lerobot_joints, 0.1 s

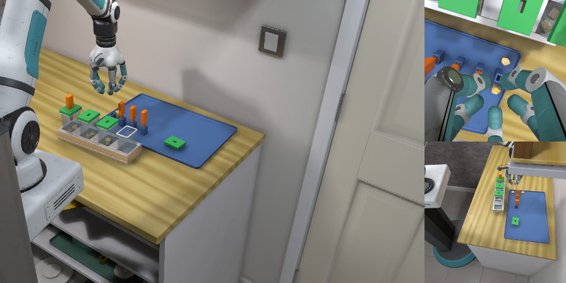R joints -11 33 94 0 53 -36, 621 111 158, 0 1 -100, 68 73 0, 30, tips 0 -23 146, 22 -7 146, 13 19 146, -14 19 146, -21 -7 147. Torso joints 739. Base. Camera -540 -638 894, 79 26 -56, 36 -93 8
{"j1.pos": -11.0, "j2.pos": 32.7, "j3.pos": 94.2, "j4.pos": 0.5, "j5.pos": 53.0, "j6.pos": -36.4, "grip.pos": 19, "thumb_x.pos": 0.0, "thumb_y.pos": -22.6, "thumb_z.pos": 146.3, "index_x.pos": 22.0, "index_y.pos": -7.3, "index_z.pos": 146.4, "middle_x.pos": 13.3, "middle_y.pos": 18.6, "middle_z.pos": 146.3, "ring_x.pos": -13.9, "ring_y.pos": 18.8, "ring_z.pos": 146.4, "little_x.pos": -21.0, "little_y.pos": -6.6, "little_z.pos": 146.7, "t1.pos": 739.2, "forward.pos": 0.0, "left.pos": 0.0, "turn_left.pos": 0.0}

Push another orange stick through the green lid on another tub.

{"j1.pos": -8.7, "j2.pos": 37.6, "j3.pos": 89.5, "j4.pos": -0.2, "j5.pos": 53.0, "j6.pos": -37.3, "grip.pos": 19, "thumb_x.pos": 0.0, "thumb_y.pos": -21.8, "thumb_z.pos": 146.7, "index_x.pos": 21.3, "index_y.pos": -7.6, "index_z.pos": 146.2, "middle_x.pos": 13.3, "middle_y.pos": 18.4, "middle_z.pos": 146.3, "ring_x.pos": -13.7, "ring_y.pos": 18.7, "ring_z.pos": 146.4, "little_x.pos": -21.4, "little_y.pos": -6.6, "little_z.pos": 146.8, "t1.pos": 739.2, "forward.pos": 0.0, "left.pos": 0.0, "turn_left.pos": 0.0}
